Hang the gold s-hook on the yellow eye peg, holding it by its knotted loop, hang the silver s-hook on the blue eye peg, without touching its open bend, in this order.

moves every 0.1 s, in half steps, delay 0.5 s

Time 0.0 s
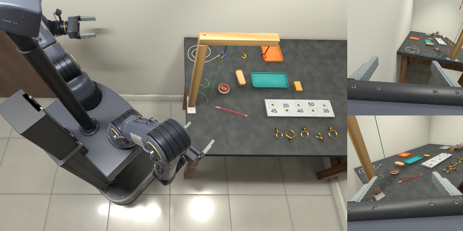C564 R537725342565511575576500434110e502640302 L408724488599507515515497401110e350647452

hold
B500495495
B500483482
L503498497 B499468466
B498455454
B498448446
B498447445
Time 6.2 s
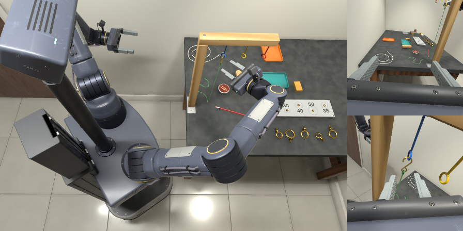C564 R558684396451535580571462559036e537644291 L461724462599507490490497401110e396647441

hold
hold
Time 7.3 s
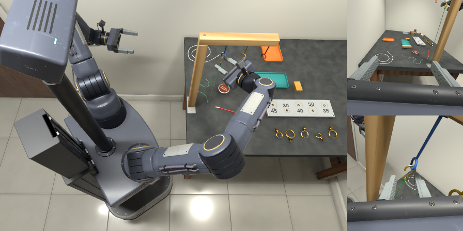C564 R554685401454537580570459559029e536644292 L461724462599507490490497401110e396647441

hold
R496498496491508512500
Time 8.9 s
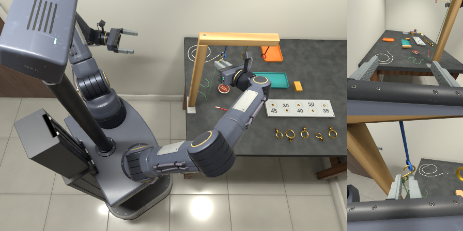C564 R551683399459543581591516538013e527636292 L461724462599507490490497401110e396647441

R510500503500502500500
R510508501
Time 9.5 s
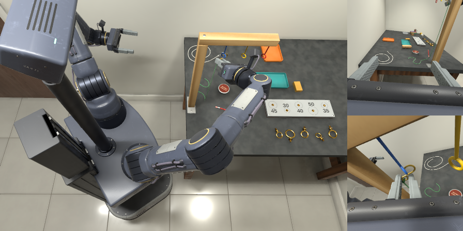C564 R552681400460543581589538524013e527636294 L461724462599507490490497401110e396647441

R532530498
R554518497500498500500
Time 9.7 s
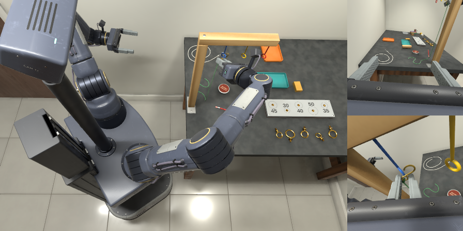C564 R553682400461543582590537524013e528637294 L461724462599507490490497401110e396647441

R568506497
R570494498
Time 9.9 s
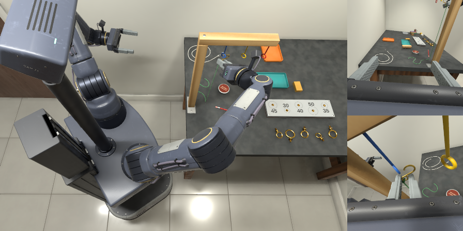C564 R554685401461543581590536524013e530638295 L461724462599507490490497401110e396647441

R558486497
R534474496
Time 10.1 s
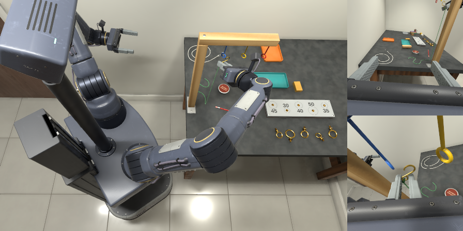C564 R556688401461543581590536524013e532640296 L461724462599507490490497401110e396647441

R510468497
R500476498
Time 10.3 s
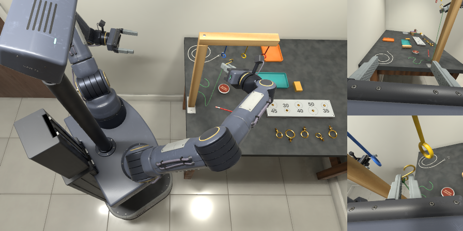C564 R563690401460543581590536525013e537643298 L461724462599507490490497401110e396647441

hold
R498498498
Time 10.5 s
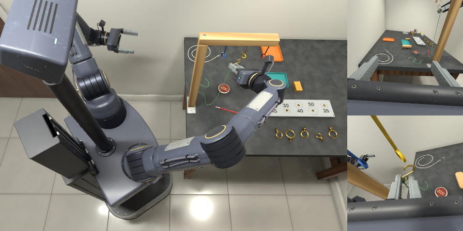C564 R570690401460543581590536525013e540646300 L461724462599507490490497401110e396647441

R498498498
hold
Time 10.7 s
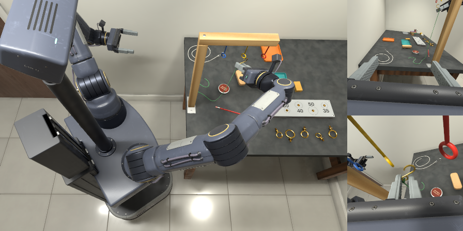C564 R573687400460543581590536525013e540646301 L461724462599507490490497401110e396647441

hold
hold
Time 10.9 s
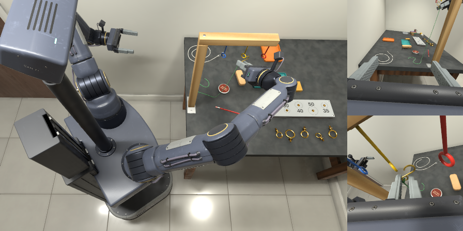C564 R573685400461543581590536525013e539646301 L461724462599507490490497401110e396647441

hold
hold
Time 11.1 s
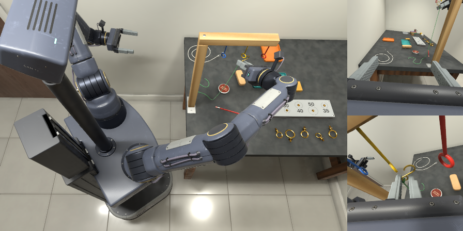C564 R573685401460543581590536525013e539645301 L461724462599507490490497401110e396647441

hold
hold
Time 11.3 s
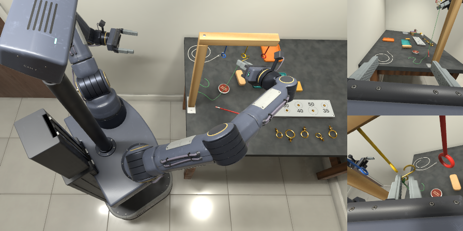C564 R573685401460543581590536525013e539645301 L461724462599507490490497401110e396647441

hold
hold
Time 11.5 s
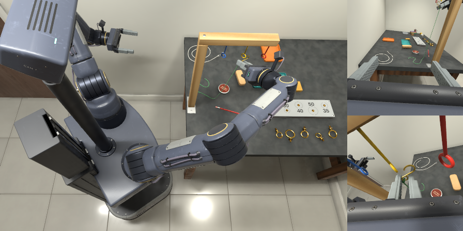C564 R573685401460543581590536525013e539645301 L461724462599507490490497401110e396647441

hold
hold
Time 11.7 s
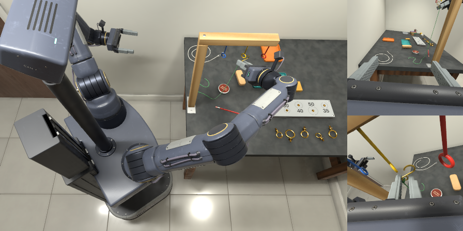C564 R573685401460543581590536525013e539645301 L461724462599507490490497401110e396647441

R496490496
R492482496500500502500
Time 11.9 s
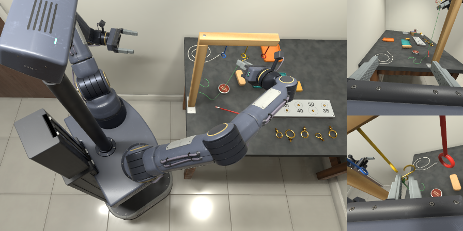C564 R573685401460543581590536525013e539645301 L461724462599507490490497401110e396647441

R490482496
R488486495
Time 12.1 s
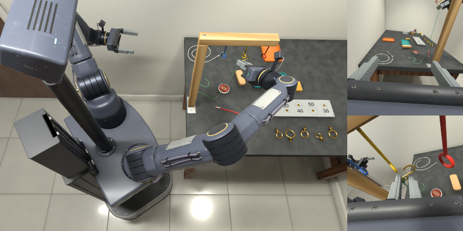C564 R573685401460543581590536525013e539645301 L461724462599507490490497401110e396647441

R488490493
R488494493
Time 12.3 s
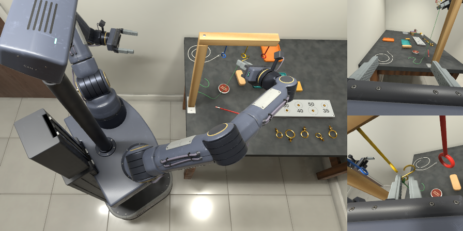C564 R573685401460543581590536525013e539645301 L461724462599507490490497401110e396647441

R490500494504498492500e497498486
R492504494507496484500
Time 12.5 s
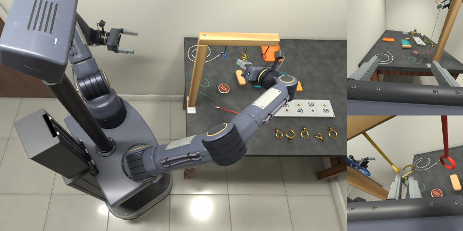C564 R572682400460543581590537525013e538644301 L461724462599507490490497401110e396647441

R496506494509494476500
R500506496514494469500
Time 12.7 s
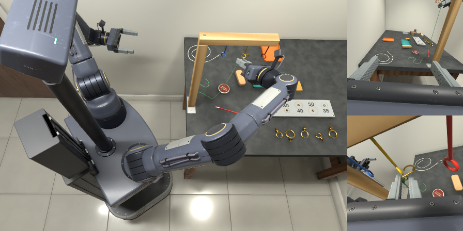C564 R571681400460543581590537525013e537644300 L461724462599507490490497401110e396647441

R504506498516492467500
R506506500516492467500
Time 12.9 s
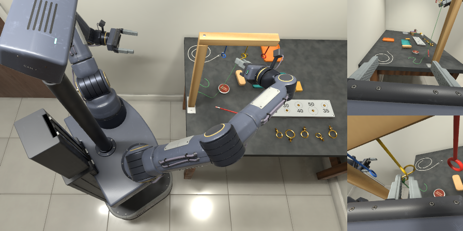C564 R570681400460543581590536525013e537643299 L461724462599507490490497401110e396647441

R508504500516492467500
R506502500516492465500
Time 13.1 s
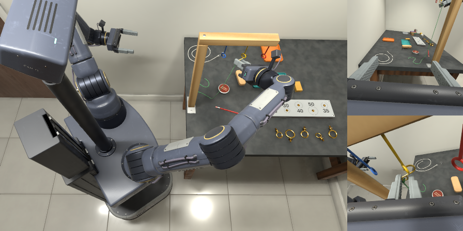C564 R570682399462543582592529527013e536643297 L461724462599507490490497401110e396647441

R508502502516492465500
R508504502516492467500
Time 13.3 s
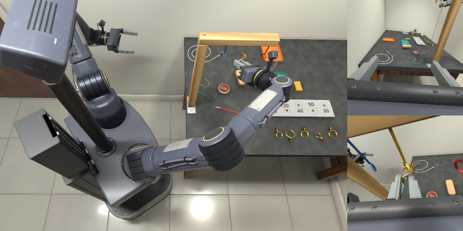C564 R570683399465543583594516531013e536642296 L461724462599507490490497401110e396647441

R508506502518492469500
R508506502518492469500
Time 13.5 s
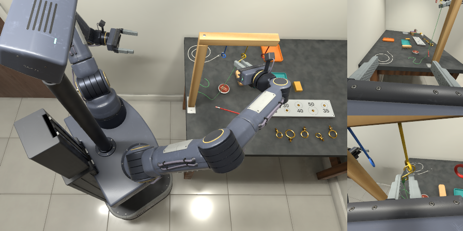C564 R571683399468542585594503535013e536643295 L461724462599507490490497401110e396647441

R504504500511496481500
hold
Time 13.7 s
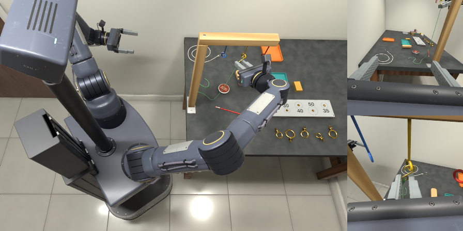C564 R572684400471542586592488537013e536643294 L461724462599507490490497401110e396647441

hold
hold
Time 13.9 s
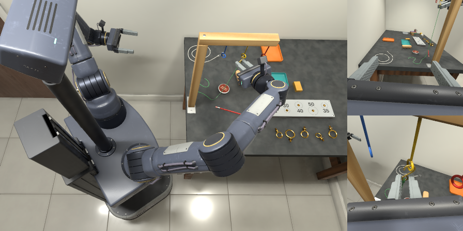C564 R573684400473540588589475539013e537644293 L461724462599507490490497401110e396647441

hold
hold
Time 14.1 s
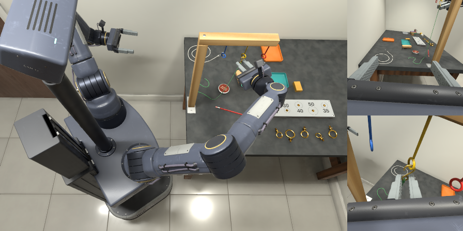C564 R574685401475537589584463539013e537645292 L461724462599507490490497401110e396647441

hold
hold
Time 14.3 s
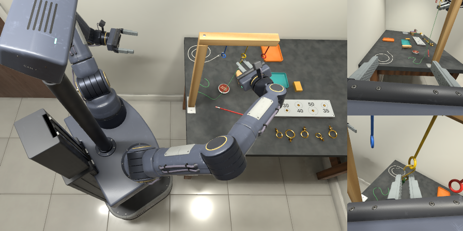C564 R574685401475537590584462539013e537644292 L461724462599507490490497401110e396647441

hold
hold
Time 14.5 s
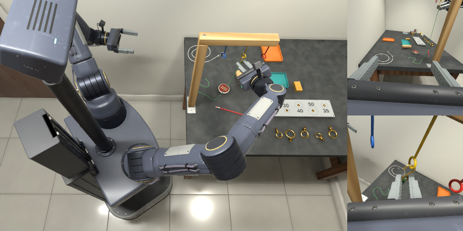C564 R574685401475537590584462539013e537644292 L461724462599507490490497401110e396647441

hold
hold
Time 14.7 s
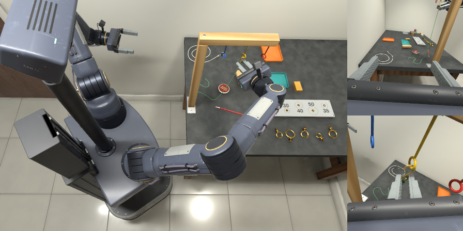C564 R574685401475537590584462539013e537644292 L461724462599507490490497401110e396647441

hold
R498498498500498500521 L520502501500496504460
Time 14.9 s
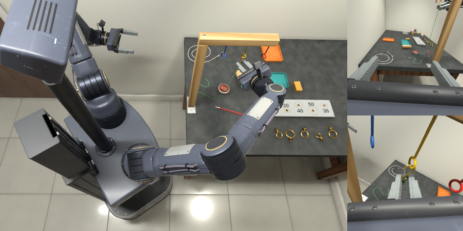C564 R574685401475537590584462539013e537644292 L461724462599507490490497401110e396647441

L546508506497494510460
L576514512497490514460
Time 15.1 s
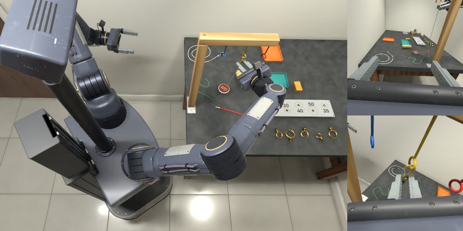C564 R574685401475537590584462539013e537644292 L461724462599507490490497401110e396647441

L593518517497486518500
L603520517497484522460
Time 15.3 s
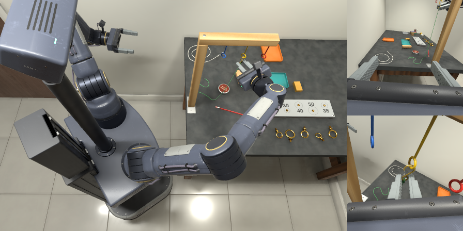C564 R574685401475537590584462539013e537644292 L461724462599507490490497401110e396647441

L603520517497484524460
L603520517497484522464
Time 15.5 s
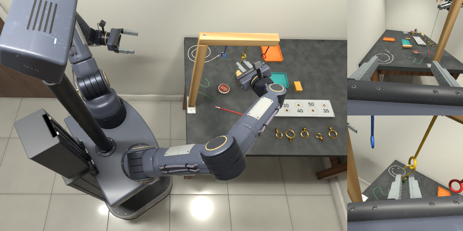C564 R574685401474537589584462540013e538645292 L464725462599509492492496400110e398646441

L601520517497484522500
L601522519497484522500
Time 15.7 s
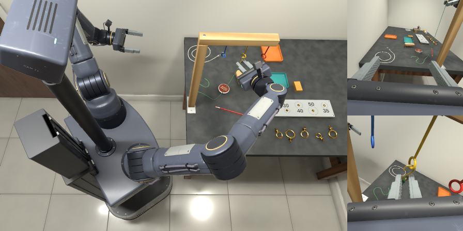C564 R574685401474537589584462540025e538645292 L473727464599514495496495400090e401646442

R500498496 L599526519497484522500
R503498484 L601528519497484522500
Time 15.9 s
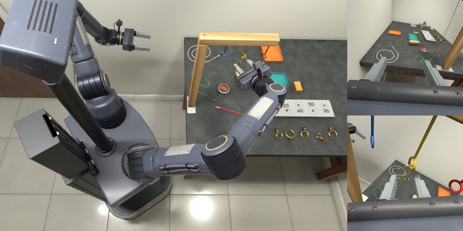C564 R574685401474537589584462540034e538645292 L484729466597522501502493400064e406645443

R506498468500502500500 L597528517495486522500
R511498448498504502500 L597530515495486522500
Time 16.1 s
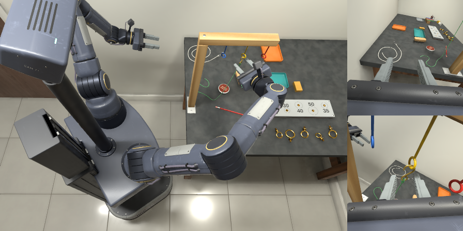C564 R574685401474537589584462540034e537645292 L495732468595530506508493401036e410646444

R511498436496508506500 L595534517497484520500
R509498434493516512500 L595536517497484520500
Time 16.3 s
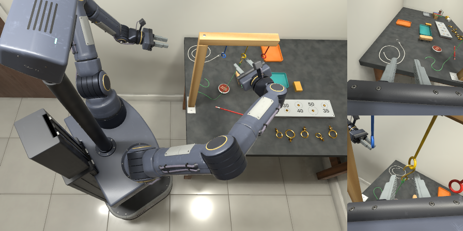C564 R574685401474537589584462540034e537645292 L506734471592537510514492401034e416647447

R507500436489522515500 L597538517497486522500
R503500440487524519500 L595538517499486522500
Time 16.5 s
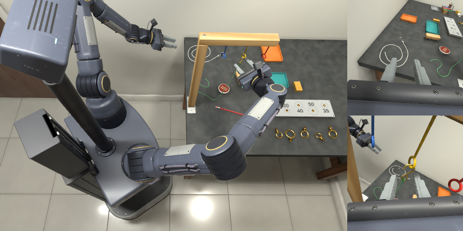C564 R574685399474537589584463540034e536644290 L517738473588545514520492402034e423649450

R501500444487526519500 L593538517499484520500
R501500444487526519500 L595538517499484520500
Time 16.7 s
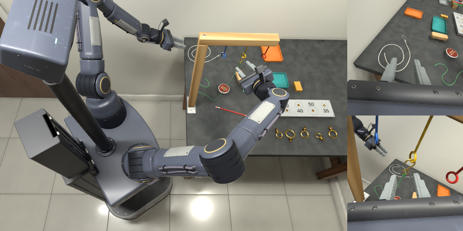C564 R576685393476538589585464538034e534642287 L528741475584552518526491404034e433651451

R501502446489524519500 L593540519497486520500e602556471
R501502446487524519500 L597542519497486520500e587576486
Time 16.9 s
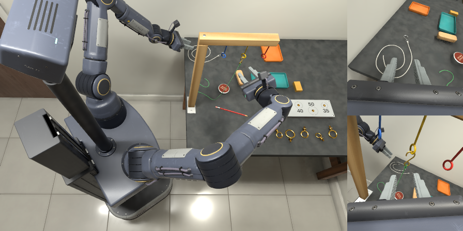C564 R577685386480539590589469533034e529639284 L538745476579558521531492405034e446653449

R501502448487524517500 L589538519499484518500e574588494
R498500458489520513500 L573530516499486514500e563582491
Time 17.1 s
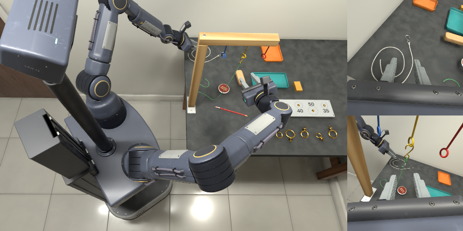C564 R577685380486542589594477526034e524636282 L549750478573564524536494407034e459656445

R500500468493514512500 L552522511499492510500
R499500484496508506500 L528510507500496506500
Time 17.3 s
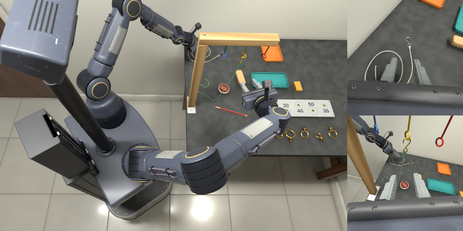C564 R578685374491546589597485517034e519634281 L559754480566570527542495409034e470661442

R498500494
hold
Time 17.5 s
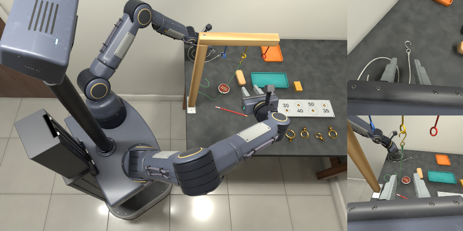C564 R578686368496549587599493509034e514632280 L569759482560575529546497411034e477670442

hold
R498498500
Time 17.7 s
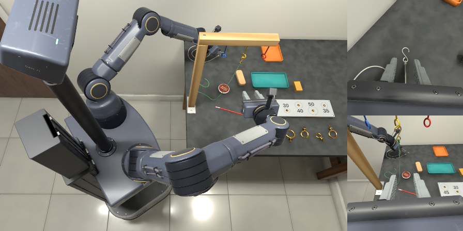C564 R578686364500552585600498502034e511631280 L576762483555578531550499414034e482677441

L498500500
R496498502
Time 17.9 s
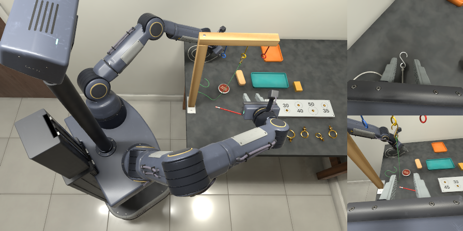C564 R579686363501553585600500499034e511631280 L579763484552579531551500414034e483679441

L496498498
hold
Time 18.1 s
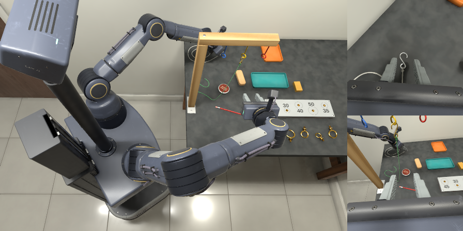C564 R579686363501553585600499499034e511631280 L579763484553579531551500414034e483679441

hold
hold
L500516504500498500500
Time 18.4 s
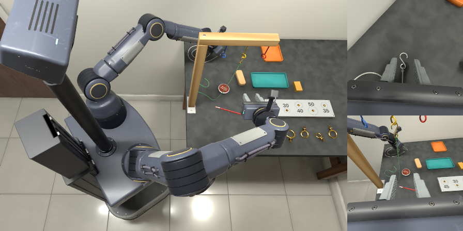C564 R579686363501553585600499499034e511631280 L579763484553579531551500414034e484679441

L502530506
L502534506500496500500
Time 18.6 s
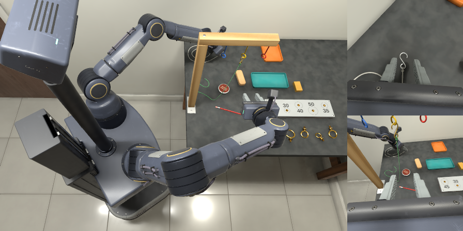C564 R578686363501553585600499499034e511631280 L579763484553579532551500414034e483679441

L500530506
L500522504
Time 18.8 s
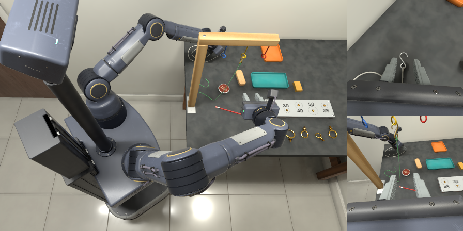C564 R578686363501553585600499499034e511631280 L579763484553579532551500414034e483679441

L498516500
hold
